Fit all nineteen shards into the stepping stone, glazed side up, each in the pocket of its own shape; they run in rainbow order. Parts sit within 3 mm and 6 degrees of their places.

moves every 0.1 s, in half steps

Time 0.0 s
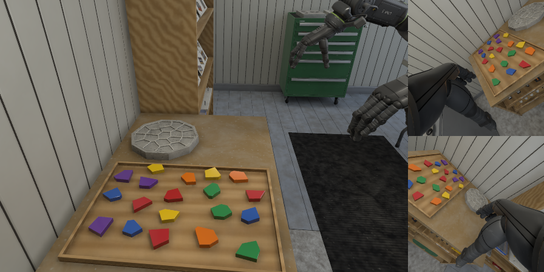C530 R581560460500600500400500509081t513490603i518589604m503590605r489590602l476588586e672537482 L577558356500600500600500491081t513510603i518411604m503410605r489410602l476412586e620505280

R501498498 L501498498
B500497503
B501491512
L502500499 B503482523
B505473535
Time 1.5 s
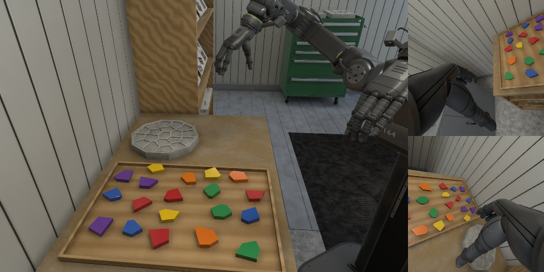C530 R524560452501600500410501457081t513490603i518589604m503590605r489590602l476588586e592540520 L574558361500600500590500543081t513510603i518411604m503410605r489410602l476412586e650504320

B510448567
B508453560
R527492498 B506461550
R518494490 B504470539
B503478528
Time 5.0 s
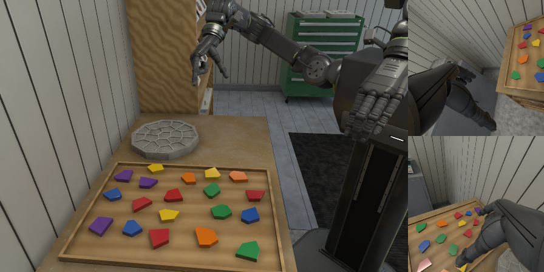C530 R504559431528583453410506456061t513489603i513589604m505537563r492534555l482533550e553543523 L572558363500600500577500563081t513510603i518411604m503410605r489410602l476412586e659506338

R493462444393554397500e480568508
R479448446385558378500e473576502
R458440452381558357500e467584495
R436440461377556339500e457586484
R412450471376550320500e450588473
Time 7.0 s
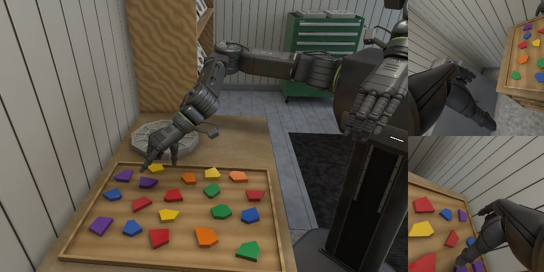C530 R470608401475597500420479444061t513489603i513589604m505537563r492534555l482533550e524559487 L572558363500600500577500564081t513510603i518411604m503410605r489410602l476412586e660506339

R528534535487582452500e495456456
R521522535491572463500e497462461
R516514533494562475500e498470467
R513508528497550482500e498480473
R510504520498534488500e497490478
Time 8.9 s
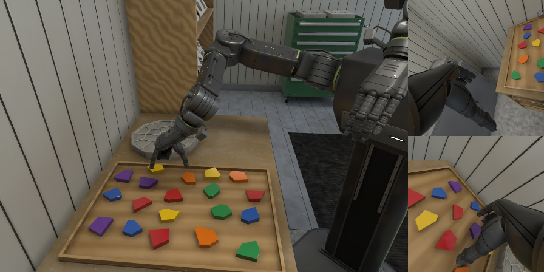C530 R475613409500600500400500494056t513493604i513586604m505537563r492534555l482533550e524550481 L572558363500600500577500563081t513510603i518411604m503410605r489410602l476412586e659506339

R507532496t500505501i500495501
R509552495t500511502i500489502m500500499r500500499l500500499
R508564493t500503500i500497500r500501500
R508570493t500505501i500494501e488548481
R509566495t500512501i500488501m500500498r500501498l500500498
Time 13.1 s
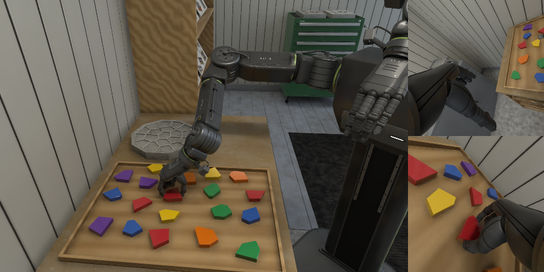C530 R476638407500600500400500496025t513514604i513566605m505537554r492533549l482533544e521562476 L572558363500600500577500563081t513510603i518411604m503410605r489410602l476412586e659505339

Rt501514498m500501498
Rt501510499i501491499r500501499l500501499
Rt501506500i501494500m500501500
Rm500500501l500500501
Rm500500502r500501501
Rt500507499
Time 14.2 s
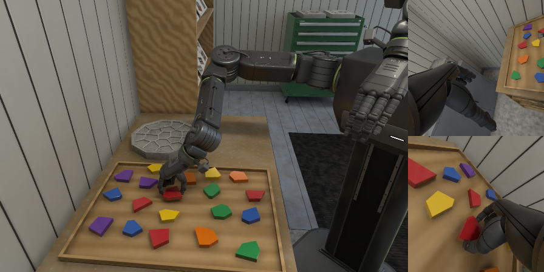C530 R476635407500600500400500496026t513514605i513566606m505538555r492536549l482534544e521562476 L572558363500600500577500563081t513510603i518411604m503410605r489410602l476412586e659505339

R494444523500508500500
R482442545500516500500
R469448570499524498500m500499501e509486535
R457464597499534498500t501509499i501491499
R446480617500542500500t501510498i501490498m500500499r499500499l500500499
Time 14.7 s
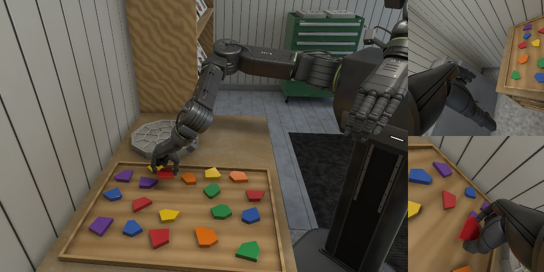C530 R469625420501600499401501511025t513514605i513566606m505537555r492536549l482534544e523558484 L572558363500600500577500563081t513510603i518411604m503410605r489410602l476412586e659505339

R441492629502548499500t501512498i501488498
R439498636502550499500t501513498i501487498l500501499e507514529
R438500638502552499500t501514498i501486498m500500499r500501499e507510523
R438500638500552500500e505510515
R440500638500552500500m500500499
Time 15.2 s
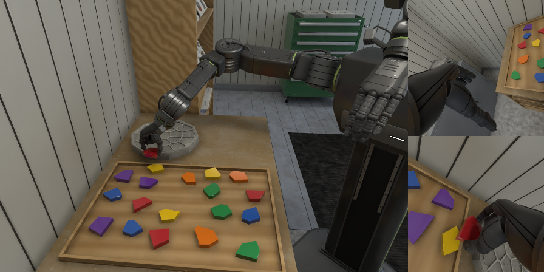C530 R457625445501600499409502542025t513514604i512565605m505537554r491536548l481535543e526560494 L572558363500600500577500563081t513510603i518411604m503410605r489410602l476412586e659505338

R440500638500550500500
R444500630502548499500
R452502617502542501500
R464510593502534501500
R475518568501526502500
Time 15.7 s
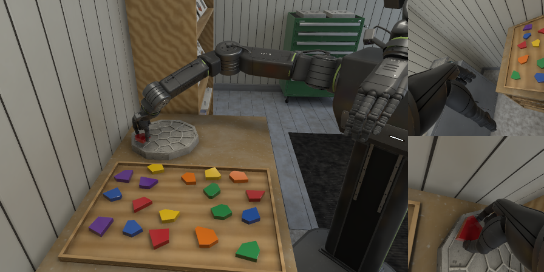C530 R444626472502600498429502570025t513514604i512565605m505537553r491536547l481535543e526562495 L572558363500600500577500563081t513510603i518411604m503410605r489410602l476412586e660505338

R487520540
R498520520
Rt500512498i502489498r500500499l500500499
Rt500508499i501493499
Rt500506499i501494499m500500501r500499500l501499500
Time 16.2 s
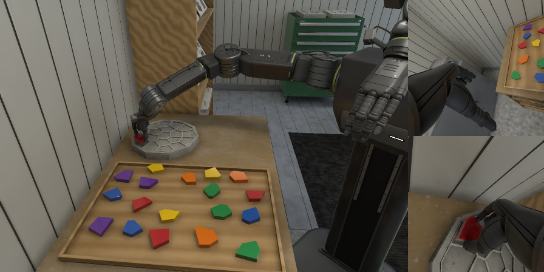C530 R442629476501600498432502574025t513514604i513566605m505537553r491536547l481535542e526564494 L572558363500600500577500563081t513510603i518411604m503410605r489410602l476412586e660505338

Rr500499502l501499501
Rm500500502l501499502
hold
R508502500502502499500t500507499
R510506499t501509499i501492499
R512510498t501510499i501490499m500500499r500500499l500501499
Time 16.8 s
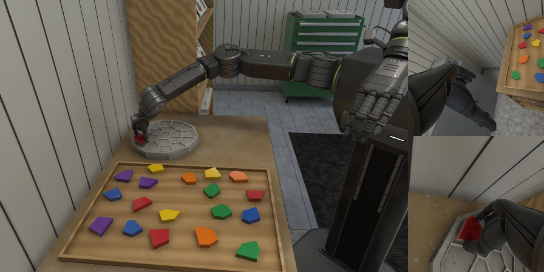C530 R442630475501600499433502574025t512514604i513566605m505537555r492535549l482534544e526564493 L572558363500600500577500563081t513510603i518411604m503410605r489410602l476412586e660505338

R510510499502500499500t501512499i501489499r500501499
R510510499t501513498i501487498m500500498r500501498
R508508500t500508499i500492499l500500499
Rt500506499i500494499m500501500r500499500
Rm500500501r500499501l500499501
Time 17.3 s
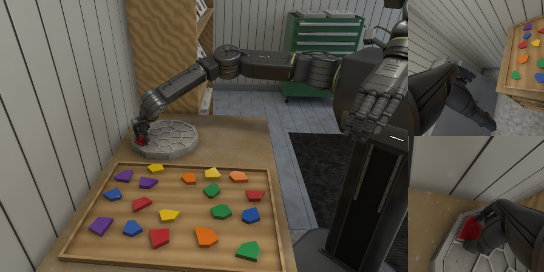C530 R442632475501600500433501574025t513514605i512566605m505538553r492536547l482535543e525565493 L572558363500600500577500563081t513510603i518411604m503410605r489410602l476412586e660505338

Ri501494500m500500502
Rr500500501
hold
hold
R508500500t500503500i500496500
Rt501500500i499500500
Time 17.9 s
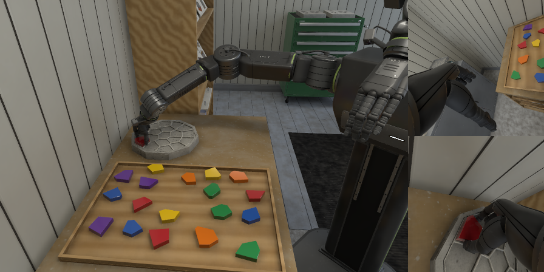C530 R442632475501600500433501574026t512514604i513567606m505538555r492535549l481534544e525565493 L572558363500600500577500563081t513510603i518411604m503410605r489410602l476412586e660505338

R508498500t500499500i500501500
R507494502t500498500i500502500e490504474
R507484502t500498500i501502500e490498476
R506474500500498500500t500497500i500503500
R509464487500494500500t500491500i500508500m500499503r500500502l500500501
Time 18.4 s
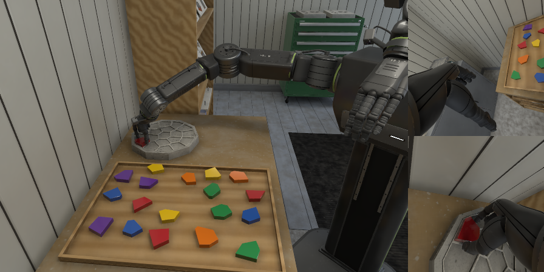C530 R442630475501600499433501574030t513511605i513569606m505538555r492535549l481534544e526564493 L572558363500600500577500563081t513510603i518411604m503410605r489410602l476412586e659505338

R511464474499486502500t500490500i500508500m500499504l500500503
R515472445497470503500m500500505r500497503
R517484418495452504500m500500504r500498503l500500503
R521492383493434504500t500499500m500500503r500499503
R524496359492420507500r500500502e491500478
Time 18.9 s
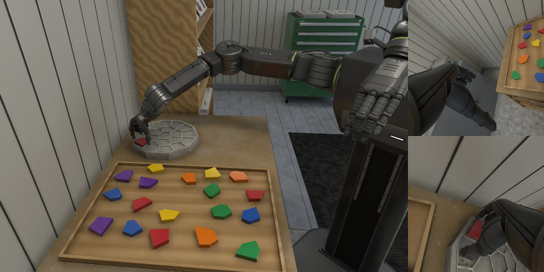C530 R444626463500600497417501556043t513501605i513577606m505537561r492533553l481534548e526562495 L572558363500600500577500563081t513510603i518411604m503410605r489410602l476412586e659505338

R529500341489412505500m500500501r500501503l501499502e488500468
R529500334487408504500e485502459
R530500332486406502500e479510446
R530500332485404500500e478512434
R529502336485406498500
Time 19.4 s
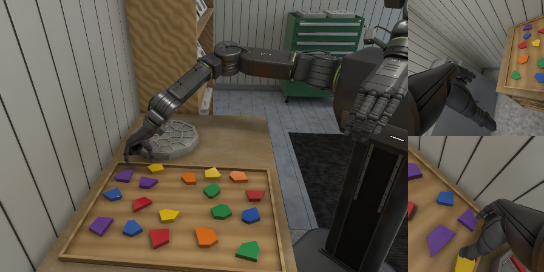C530 R449626429502599490400501494043t513501605i513577606m505537562r492534556l482533550e524561489 L572558363500600500577500563081t513510603i518411604m503410605r489410602l476412586e659505338

R530506344485412498500
R525514365487424498500
R523522390489438499500
R516524424491458499500
R513522454494474500500
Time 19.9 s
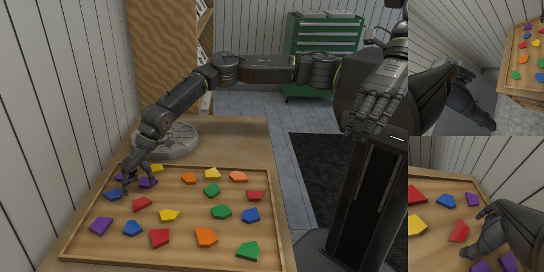C530 R453629402510598485416501445043t513501605i513577606m505537562r492534556l482533550e521567475 L572558363500600500577500563081t513510603i518411604m503410605r489410602l476412586e659505339

R511514480
R510508493
hold
R508498500500500500500
L504502499
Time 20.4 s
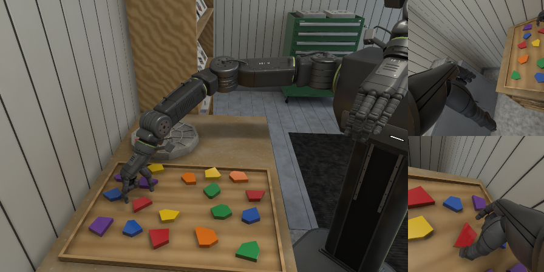C530 R453631400511598484419500441043t513501605i513577606m505537562r492534556l482533550e521569473 L572558363500600500577500563081t513510603i518411604m503410605r489410602l476412586e659505339

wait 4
R507498502
hold
hold
hold
R506514500t500504500i500497500
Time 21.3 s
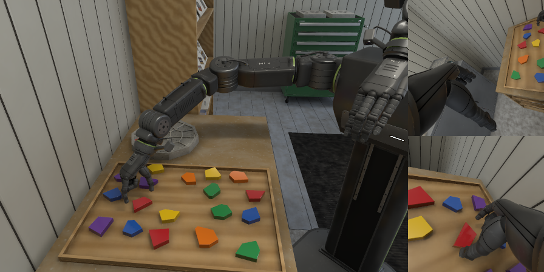C530 R453631400511598484419500441043t513502605i513577606m505537562r492534556l482533550e521569472 L572558363500600500577500563081t513510603i518411604m503410605r489410602l476412586e659505339

R506528500
R506536500t500504500i500497500
R506530500t500503500i500497500
R509520501t500503500i500497500
R509510501t500503500i500496500
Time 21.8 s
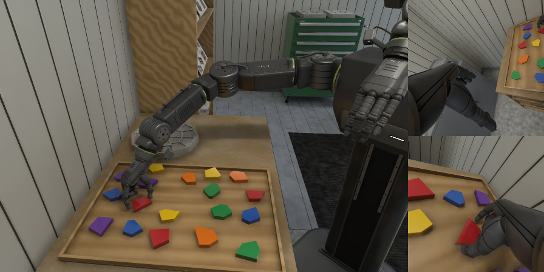C530 R452637400512598484419500441035t512507605i513572606m505537562r492534556l482533550e521572471 L572558363500600500577500563081t513510603i518411604m503410605r489410602l476412586e659505339

Rt500503500
R508500500t500503500i500496500
Rt500503500i500496500
Rt500504500i500496500
Rt500504500i500495500
Rt500499500i500499500
Rt500504499i500494499r500500499
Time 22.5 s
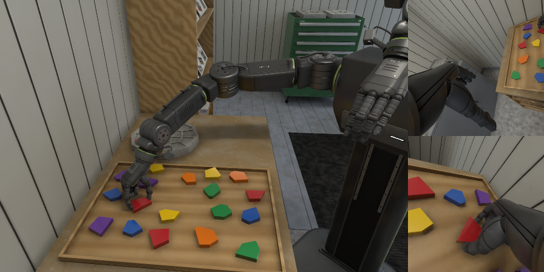C530 R452637400511598484419500441029t512511605i513567606m505537562r492534556l482533550e521573471 L572558363500600500577500563081t513510603i518411604m503410605r489410602l476412586e659505339

Rt501510499i501490498m500500498r500500497l500500498
Rt501515498i501487498m500500497
Rl501500498
Rt501515498i501487498m500500497r500500498l501500498
Ri501486498r500500498
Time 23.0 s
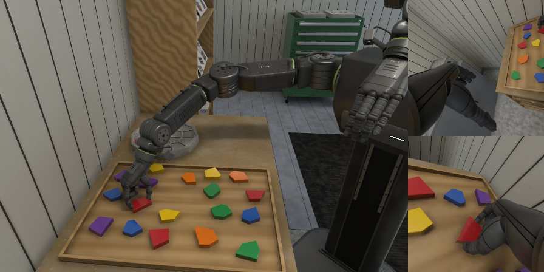C530 R452637400511598484419500441026t513512604i512565605m505537558r492534552l483533547e521573471 L572558363500600500577500563081t513510603i518411604m503410605r489410602l476412586e659505339

Rm500500497r500500498l500500498
R509492501r500500498l500500498
R509480501
R508464506502502499500m500500498r500500498l500500498
R508450512502508499500
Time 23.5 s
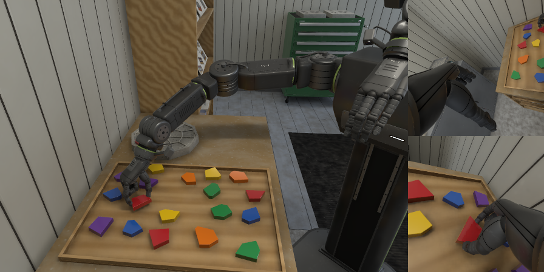C530 R452634400512598485419500441026t513512604i512565605m505537555r492534549l482533544e521572471 L572558363500600500577500563081t513510603i518411604m503410605r489410602l476412586e659505339

R505442530502520499500e500468515
R499442552502536499500m500501498r500501499l500501499
R495452579501554498500
R490470604503570495500
R487486621503582495500
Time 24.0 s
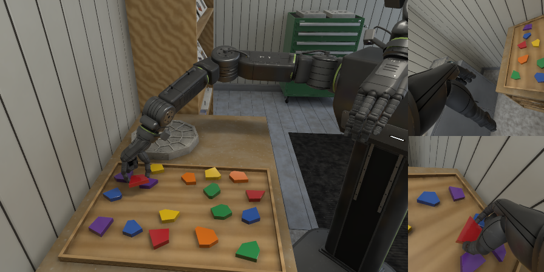C530 R450625414508598482404502471027t513512604i512565605m505538553r492535548l482534543e522563481 L572558363500600500577500563081t513510603i518411604m503410605r489410602l476412586e659505339

R485496630502588493500t500514498r499501499l500501499
R484498632500590494500e509492531
R485500634500590494500
R485498634501590496500
R487500636500592494500
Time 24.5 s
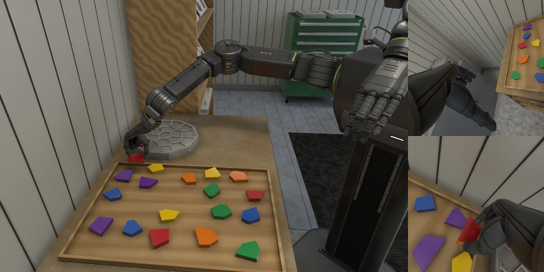C530 R445625441500598479406507533027t512512604i512565605m505538553r491536547l482535542e525560491 L572558363500600500577500563081t513510603i518411604m503410605r489410602l476412586e659505338

R487500634500592494500
R487500636498592494500
R489500633498592494500
R491500635496592495500e487510471
R491500628496588495500
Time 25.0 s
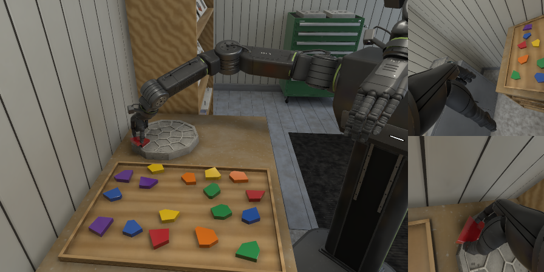C530 R441625469490597480446512583027t512512604i512565605m505538553r491536547l482535542e526561494 L572558363500600500577500563081t513510603i518411604m503410605r489410602l476412586e659505338

R493498619497582497500
R496500602498572499500
R501504579498556499500
R504508555499538498500
R507510531500522500500
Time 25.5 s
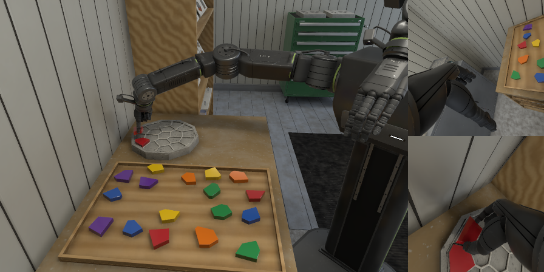C530 R438626487484597483486515598027t512512604i512565605m505538553r491536547l482535542e524563490 L572558363500600500577500563081t513510603i518411604m503410605r489410602l476412586e659505338

R510508514
hold
hold
hold
R515504500502500501500
R515512500503500503500
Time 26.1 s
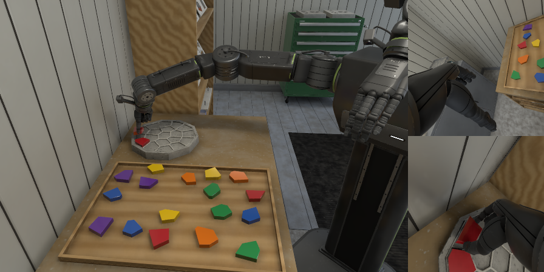C530 R437627488483597484489515598027t512512604i512565605m505538553r491536547l482535542e524564488 L572558363500600500577500563081t513510603i518411604m503410605r489410602l476412586e659505338

R515516500
R515516500
R513512500501500502500
R513508500
hold
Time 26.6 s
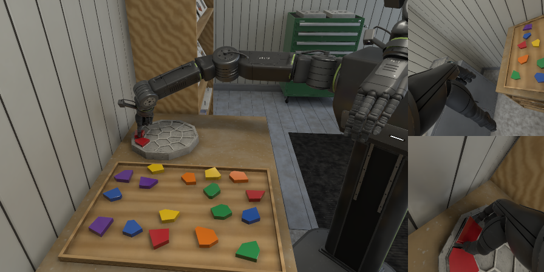C530 R438631488481597485488513598027t512512604i512565605m505538553r491536547l482535542e524566489 L572558363500600500577500563081t513510603i518411604m503410605r489410602l476412586e659505338

hold
hold
R512498498t501511499i502489499
Rt500504500i500496500
Rt500499500i500501500
R511494501t500499500
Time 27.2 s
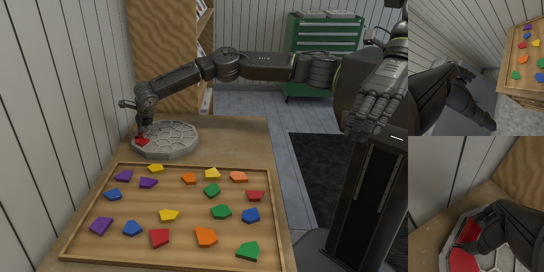C530 R438631488481597485488513598028t512511604i512566606m505538553r491536547l482535542e524566489 L572558363500600500577500563081t513510603i518411604m503410605r489410602l476412586e659505338

R511484501t500498500i500502500
R512474498t500498500i500502500
R514468490500494500500t500495500i500506500m500500501r500500501l500499501
R517470474502488499500t500492500i500509500m500499505r500499504l501498502
R523476445501476498500t501493500m500498506r500499503l500499503
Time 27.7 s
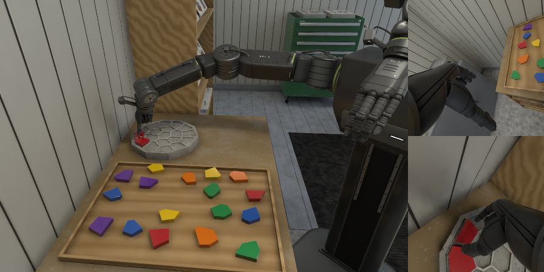C530 R438627486482597484486513598036t512506605i512572606m505538554r491535548l482534543e525564491 L572558363500600500577500563081t513510603i518411604m503410605r489410602l476412586e659505338

R530488413503464497500t501496500m500499506r500499506l500499503e492492481
R536494380505450494500m500500505l500499505e494486475
R541498356506438494500
R546498342509432495500r500500502
R547500333509428495500m500500501
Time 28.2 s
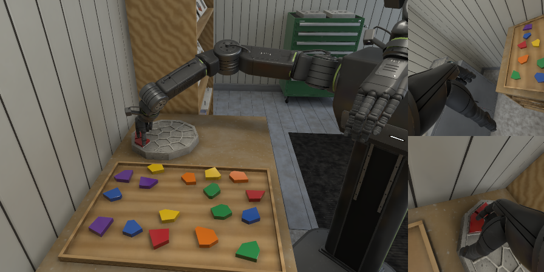C530 R445625462490598483453510588042t513502605i512576606m505537562r491534555l482532549e525560490 L572558363500600500577500564081t513510603i518411604m503410605r489410602l476412586e659505338

R548500330509428495500l501500501e481496432
R550500330509428495500e481496424
R550498328508428498500e483494417
R550498330508428500500e486496412
R550500328508426500500
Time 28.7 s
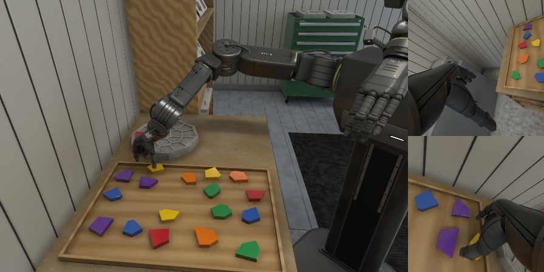C530 R454625427500599488416506553042t513502605i512576606m505536562r491534555l482532550e522557477 L572558363500600500577500563081t513510603i518411604m503410605r489410602l476412586e659505339

R550500330509428501500
R552500329509428501500
R552500329509428503500e500516391
R550502334507430504500e505518388
R548504341506432505500e510522390
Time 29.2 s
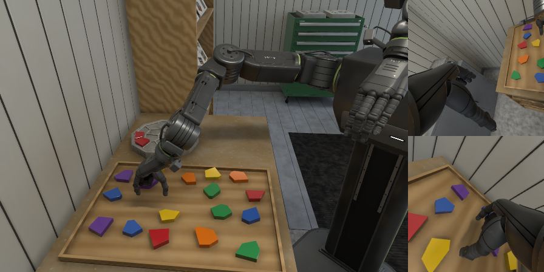C530 R464626392502600497400503505042t513502605i512576606m505536562r491534555l482532550e521557458 L572558363500600500577500564081t513510603i518411604m503410605r489410602l476412586e659505339

R544514363504442505500
R535522389504454505500
R526526427501468504500
R516522457501482502500
R511514480
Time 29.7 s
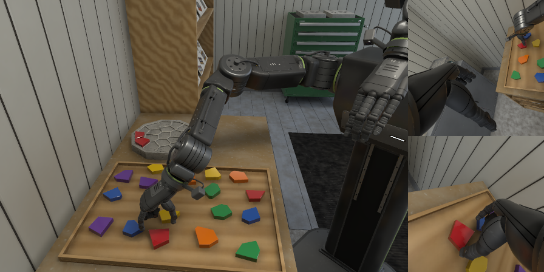C530 R470629370500600500404501473042t513502605i512576606m505536562r491534555l482532550e524561444 L572558363500600500577500563081t513510603i518411604m503410605r489410602l476412586e659505339

hold
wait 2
R505500503
hold
hold
R505516503500498500500t500502500i501499500
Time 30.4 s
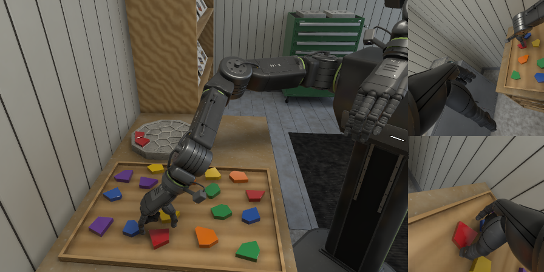C530 R470630369500600500404500472042t513502605i512576606m505536562r491534555l482532550e524562443 L572558363500600500577500563081t513510603i518411604m503410605r489410602l476412586e659505339

R505530503t500504500i501497500
R505538503t500504500
R505534503t500504500i500496500
R505524503t500504500i500496500
R505512503i500496500
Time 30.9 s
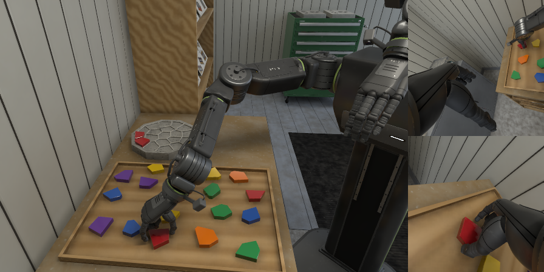C530 R470637369501600500404501471034t513507605i513572606m505536562r491534555l482532550e524566442 L572558363500600500577500563081t513510603i518411604m503410605r489410602l476412586e659505339

R505506503t500503500i500496500
Rt500503500i500496500
Rt500504500i500496500
R507500502t500504500i500495500
Rt500504500i500495500
Rt500502500i500497500
Rt501508499i501493499m500500499r500500499l500501499
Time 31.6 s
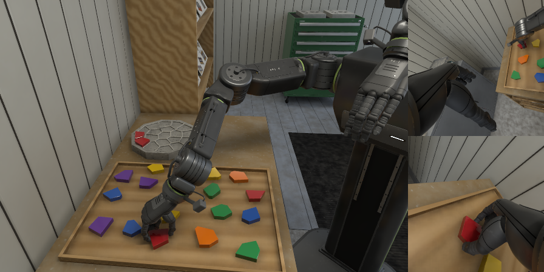C530 R470637369500600500404500472027t512511605i513565606m505536562r491534555l482533550e524566442 L572558363500600500577500563081t513510603i518411604m503410605r489410602l476412586e659505339

Rt501513498i501488497m500500497r500500497l500500498
R505492503t501514498i501487497
R504480501t501515498i501485497m500500497l501500498
R504464507501502502500i501486498m500500497r500500498l501501498
R503450518501504502500r500500498e499478511
R500442542500512500500m500500497r500500498l500500498
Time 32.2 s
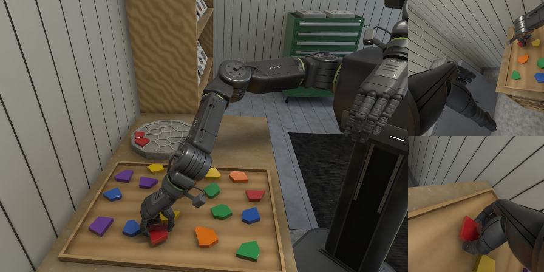C530 R470633370500600500404500472026t513512604i513565605m505537557r492534552l483533547e524563443 L572558363500600500577500563081t513510603i518411604m503410605r489410602l476412586e659505339

R494444571500520500500
R488454604500530500500m500500497r500500498l500500498
R484472632500538500500
R482488652500544500500e491488593
R479496663502548499500t500514498m500501499r500501498l500501499
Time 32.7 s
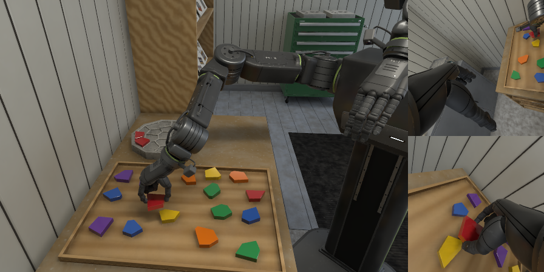C530 R466625391500600499400500493026t513512604i513565605m505537554r492534549l482533544e521556460 L572558363500600500577500563081t513510603i518411604m503410605r489410602l476412586e659506339

R478498668502550499500
R479500670502550499500
R479500670502550499500
R479500670502550499500e513514582
R479500670502552499500e517512576
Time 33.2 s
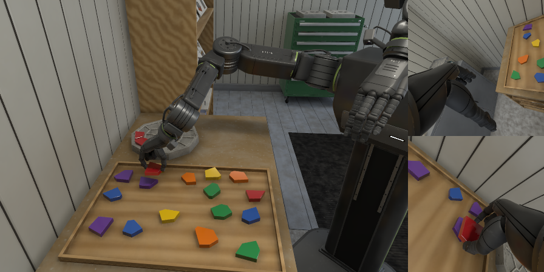C530 R461624425500600500404500527026t512512604i513565605m505538553r492535548l482534544e523556482 L572558363500600500577500563081t513510603i518411604m503410605r489410602l476412586e659505339

R479500670502552499500e519512569
R481500669502550499500e519516563
R481500671502550499500
R479500672502550499500
R479500672500550500500
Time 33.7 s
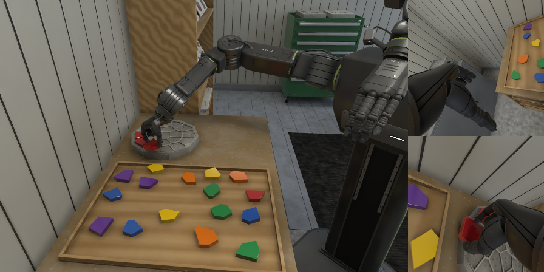C530 R455625460500600500420500560026t512512604i513565605m505538553r492535548l482534543e529559499 L572558363500600500577500563081t513510603i518411604m503410605r489410602l476412586e659505338

R481500669500550500500
R481498669502550499500
R483498664502550499500e503508503
R486500653502546499500
R489504629502538501500
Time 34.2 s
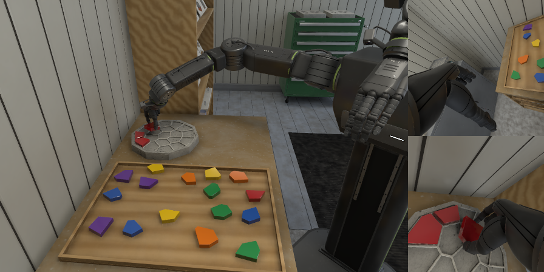C530 R450625494501600499445501584026t512512604i513565605m505538553r492535548l482534543e533562507 L572558363500600500577500563081t513510603i518411604m503410605r489410602l476412586e659505338

R495512600502530501500
R500518567502520501500
R503518537
R505514515
hold
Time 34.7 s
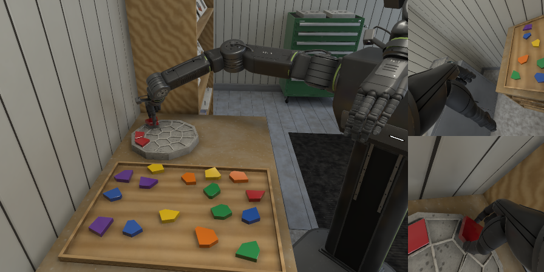C530 R447628508500600500457501590026t512512604i513565605m505538553r492535548l482534543e532563506 L572558363500600500577500563081t513510603i518411604m503410605r489410602l476412586e659505338

hold
hold
hold
R510504499500504500500
R510508499499506498500
R510512497
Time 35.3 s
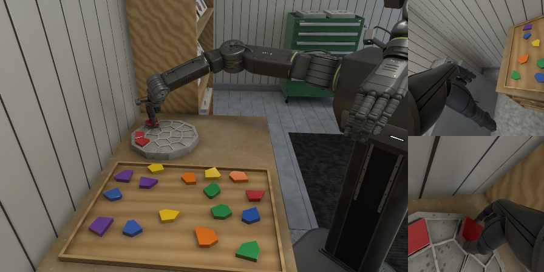C530 R447630508500600500459501591026t512512604i513565605m505538553r492535548l482534543e532564505 L572558363500600500577500563081t513510603i518411604m503410605r489410602l476412586e659505338

R510512499
R510510499
R511506501
hold
hold
